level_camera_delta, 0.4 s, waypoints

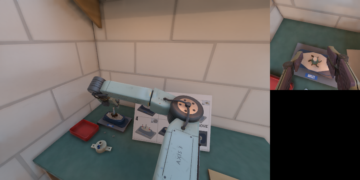R -145 386 570, 9 80 60, 99 0 -14, 56. Base. Camera 544, 0 44 90, 100 0 0

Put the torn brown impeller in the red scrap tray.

R501572501 B500500500
